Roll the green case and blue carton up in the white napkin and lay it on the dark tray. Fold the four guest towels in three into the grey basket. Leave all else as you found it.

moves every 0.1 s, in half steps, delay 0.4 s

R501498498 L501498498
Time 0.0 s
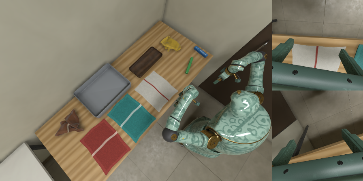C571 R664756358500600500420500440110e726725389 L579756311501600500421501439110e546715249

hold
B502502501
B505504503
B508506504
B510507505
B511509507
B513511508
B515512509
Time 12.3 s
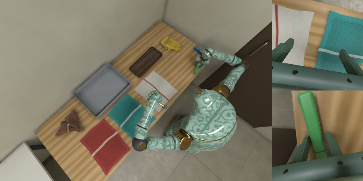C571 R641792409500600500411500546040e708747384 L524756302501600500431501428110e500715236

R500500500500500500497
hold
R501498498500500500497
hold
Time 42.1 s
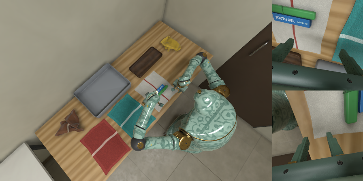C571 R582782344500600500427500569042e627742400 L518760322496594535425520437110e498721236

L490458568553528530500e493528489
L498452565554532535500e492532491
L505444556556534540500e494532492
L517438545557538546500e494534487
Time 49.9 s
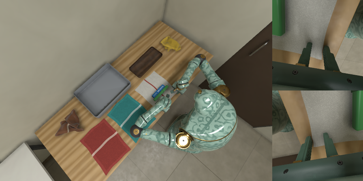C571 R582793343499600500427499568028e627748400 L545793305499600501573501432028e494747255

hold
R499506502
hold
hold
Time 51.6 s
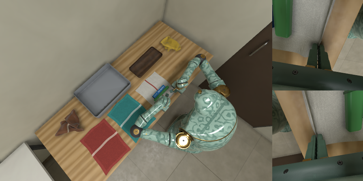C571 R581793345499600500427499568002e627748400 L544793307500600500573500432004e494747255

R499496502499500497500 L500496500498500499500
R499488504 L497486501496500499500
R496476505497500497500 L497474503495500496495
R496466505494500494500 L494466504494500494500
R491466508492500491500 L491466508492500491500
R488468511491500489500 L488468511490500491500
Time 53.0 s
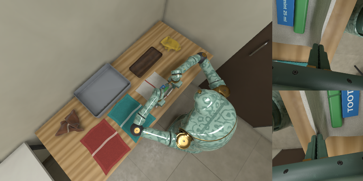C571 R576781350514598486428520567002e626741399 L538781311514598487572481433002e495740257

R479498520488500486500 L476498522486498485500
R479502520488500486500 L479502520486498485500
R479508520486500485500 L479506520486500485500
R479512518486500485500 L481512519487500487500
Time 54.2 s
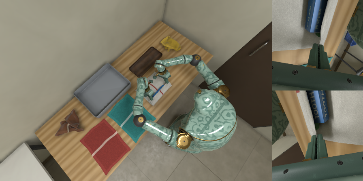C571 R563783362541583462440556557002e613738392 L526784323541583461560444444002e501737272

R499500502 L499500502
R496502505 L497502503
R494504504 L496504505
R494504504 L496504505
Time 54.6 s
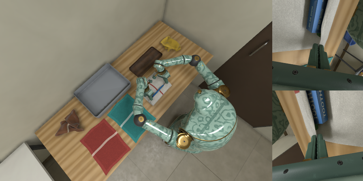C571 R562784362542582461440557556002e612739392 L526784323542582461560443444002e501737273

L497502503
hold
hold
hold
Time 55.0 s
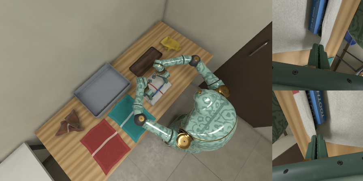C571 R561785363542582461440557556002e611739391 L525785324541582461560443444002e501737274

R502498501500500500514 L501498498500500500514
hold
hold
hold
hold
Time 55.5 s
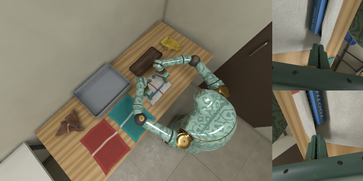C571 R561785363542582461440557556002e611739391 L524785324541582461560443444002e502737274

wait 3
R497494503 L497494503
R491490508501500503504 L493488508502500501505
R485484514503500503500 L484484516503500503500
R479480518504500506504 L479482520504500506504
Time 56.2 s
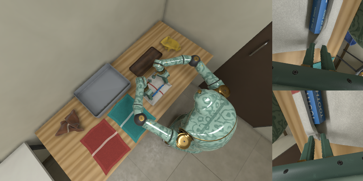C571 R561785363542582461440557556016e611739391 L524785324541582461560443444016e502737274

R473478525508500509500 L475478525508500509500
R469478530511500510505 L472478529511500510505
R464476532516500516500 L466476533516500516500
R460476538520500521505 L460478538520500521505
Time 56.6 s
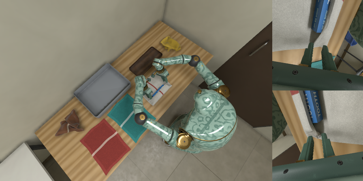C571 R559783366540583462439556557024e610737390 L522783327540583462560444443025e503736276

R459480541524500525500 L459480541524500525500
R457484543523500526504 L457486543523500526503
R455494542523500526500 L457494543524500525500
R457504543522500524503 L457504543522502524503e501512504
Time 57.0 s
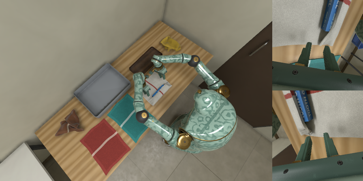C571 R552778372532590469435544561034e607732387 L515779333533590470565456439035e505731278

R457514543522500522500e497516501 L457514543522502524500
R457520541520500521500e497522503 L458520543520500521500
R464520532517500518500e499520504 L467520536517500518500
R476514522512500514500e498514506 L477516524513500513500
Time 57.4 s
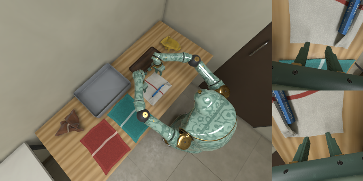C571 R543776382515598485429521567041e606729386 L506776342516598485571478433041e506728279

R488506511 L490508511
L497502503503500503500
hold
hold
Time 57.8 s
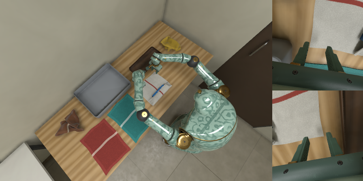C571 R534780389502600498427502569041e605732386 L498780351502600498573497431041e506732281

hold
hold
R503514497 L501514498
R504530495500500500496 L501530498500500500496
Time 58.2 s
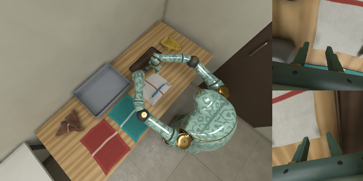C571 R533781390500600500427500569041e605734386 L497781352500600500573500432041e506733281

R503542497 L498542499
R503542497 L498544499
R501534496 L500534500
R501524496 L500522500
R501516498 L500514500
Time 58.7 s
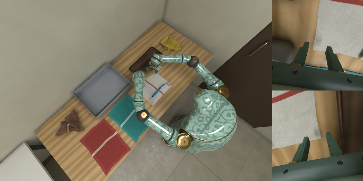C571 R534784390500600500427500569037e606735387 L497784351500600500573500432037e505735280

R503510499 L501510498
L503506499
R500508500
hold
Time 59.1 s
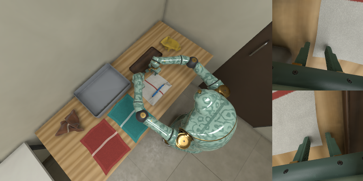C571 R534792390500600500427500569037e606740388 L496792352500600500573500432037e505740280

L500502500
hold
hold
R503506499
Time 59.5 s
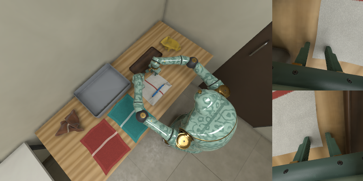C571 R534792390500600500427500569037e606740388 L496793352500600500573500432037e505740280

R503506499502500501496 L500504500500500500496
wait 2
L500504500
R500506500500500500497 L501504498500500500497
hold
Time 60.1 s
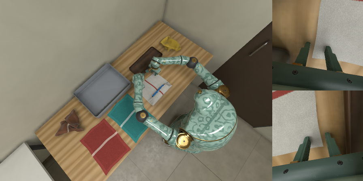C571 R534792389500600500427500569033e606740388 L496793352500600500573500432033e505741280

R503506499500500500495 L501504498500500500496
L503504499
R503506499502500501495 L503504499499500502494
R503506497 L503504497
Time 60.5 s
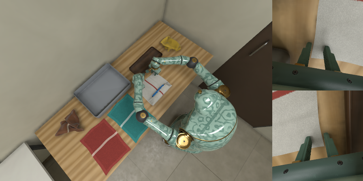C571 R534792389500600500427500569030e607740388 L497793351500600500573500432030e504741280

R503506497500500500494 L503506497500500500494
R506506496 L504506495
R505506497500500500495 L504506495500500500495
R506506496 L506506496
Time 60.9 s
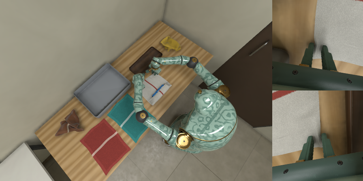C571 R534792389500600500427500569020e607740388 L497793351500600500573500432019e504741280

R504506495500500500495 L504506495500502500495
R506506494 L506506494
hold
L503506497
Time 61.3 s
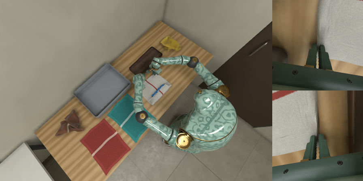C571 R535792388499600500427499569008e608740389 L498793350500600500573500432007e504741279

hold
hold
R503492497 L503494497
R505478497 L504480493
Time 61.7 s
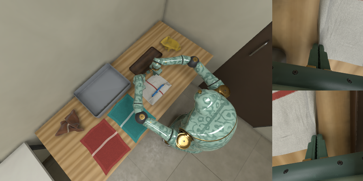C571 R536792388499600500427499569002e609740390 L498793350500600501573500431002e503741278

R506460494 L508460490499500502500
R509448490 L512448489
R513446487503500503500 L514446488503500503500
R517448487504500506500 L513450485504498506500
R518450483506500506500 L516452482504500506500
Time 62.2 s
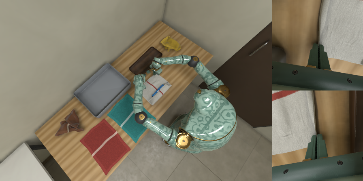C571 R536790387499600500427500569002e609739390 L499791349500600500573500431002e503740277

R521454482504500506500 L521452480504500506500
R524456478505500504500 L523454476504500506500
R527456475505500504500 L525458475504500506500
R530460472504500506500 L530462474505500504500
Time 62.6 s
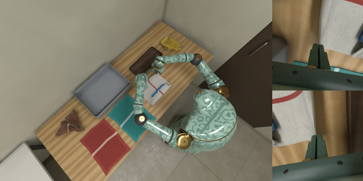C571 R539778385496600502427496569002e612733391 L502780346497600503573504432002e502733274

R533466471504500506500e526488511 L533466471505500504500
R533472469504500506500e522492509 L533472469504500506500
R534476467505500504500e523490507 L534476467504500506500
R537478466505500504500e523490507 L537480466504500506500
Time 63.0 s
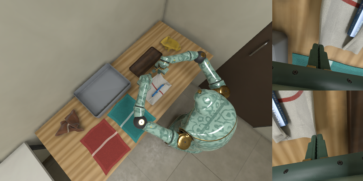C571 R544769380493600507427490568002e617727392 L507771342493600506572510432002e501728269

R539482464503500505500 L538482462503500503500
R539488464503500505500 L538488462503500503500
R539492464505500504500 L537492464504500506500
R540498461505500504500 L540498462504500506500
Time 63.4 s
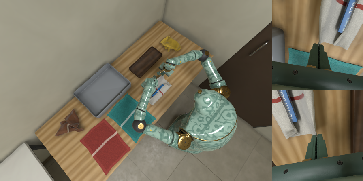C571 R551764373489599510428485568002e622725394 L514765335489599510572515432002e500725263

R540504461504500506500 L540504462504500506500
R540510462504500506500 L540510462505500504500
R539514464505500504500 L537514464505500504500e493516489
R537518466503500503500 L535518465504500506500
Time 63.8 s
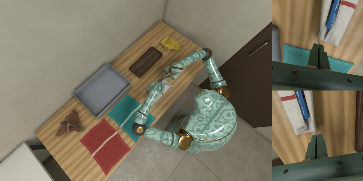C571 R559762366485598514429480567002e627723396 L522763328485598514571520433002e499724258

R533522469503500505500 L534524467503500505500
R533528471503500505500 L533530471503500505500
R531536470505500504500 L530536472505500504500
R527542475505500504500 L525540475505500504500
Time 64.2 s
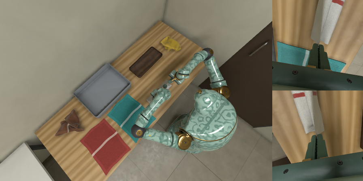C571 R567764358481597518430474566002e630724397 L530765320482597518570525434002e497725254

R521544480503500503500 L520542479503500503500
R518546483503500503500 L518546485503500503500
R515546486503500503500 L514548488503500503500
R509540490 L509540490503500503500
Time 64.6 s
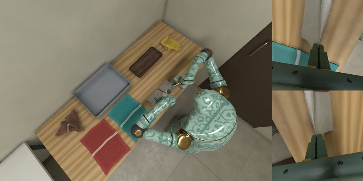C571 R574771352478595521431470565002e630727398 L536772314478595521570530435002e497729254

R506528496501500503500 L506528494
R503514497 L503514497
R503504499
hold
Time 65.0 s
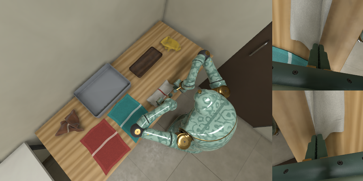C571 R577781349475594523432466565002e628732399 L539782311476594523569533436002e496734255

hold
hold
R500504500499500497500 L500506500498500499500
R500512500496500494500 L500512500495500496500
R500520500492500491500 L500518500492500491500
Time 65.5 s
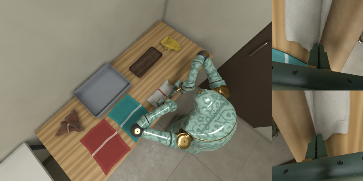C571 R577784349475594523432466565002e627734399 L540785310476594523569534436002e495736256

R500522500489500488500 L498520499489500488500
R497520503487500487500 L497520501487500487500
R496518505487500487500 L497518503487500487500
R496514505489500488500 L497512503489500488500
R497510503492500491500 L497508503492500491500
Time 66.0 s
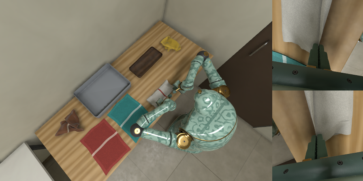C571 R577786349478596520431470566002e627736399 L540787311479596520570529435002e495738256

L497504501
hold
R501498498500500500500 L501498498500500500500
hold
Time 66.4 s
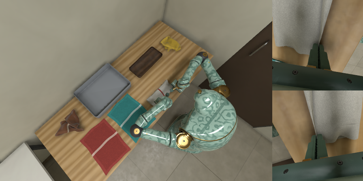C571 R576790350487599511428483568002e628741400 L539791311488599511572517433002e495741255

R500498500500500500520 L500498500500500500520
hold
hold
hold
hold
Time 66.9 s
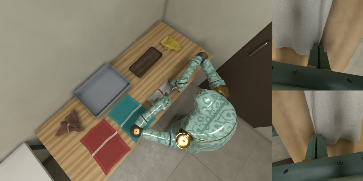C571 R576791350489599510428486568002e628741400 L539792312490599510572514432002e494742255

L503500499
hold
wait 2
R506500496497500497500 L504498495495500496500
R511500491494500492500e499512502 L509498490492500493500
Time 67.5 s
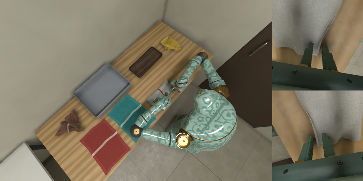C571 R576791350489599510428486568022e628741400 L539792312490599510572514432022e494742255

R515500486491500489500 L514500488490500491500
R518500483489500490500 L518500483491500489500
R518498483490500491500 L519498481492500491500
R520496483494500492503 L518496483492500493503
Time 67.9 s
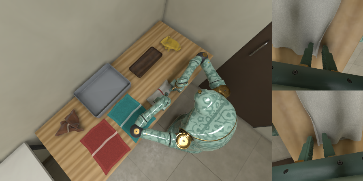C571 R576791349491599508428488568022e628742400 L539792311492599508572511432022e494742255

R515490486496500494500 L513490485
R509484490499500497509 L508482490499500497509
R506466496500500500500 L503466490
R507454498500500500506 L501452492500500500506
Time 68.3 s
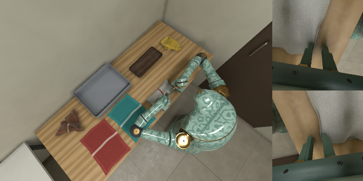C571 R580791346498600501427498569023e628744400 L543792308498600502573502431023e494743255

R506454500 L498452493
R502464501 L497462495
R500480500 L499478497
R500492500
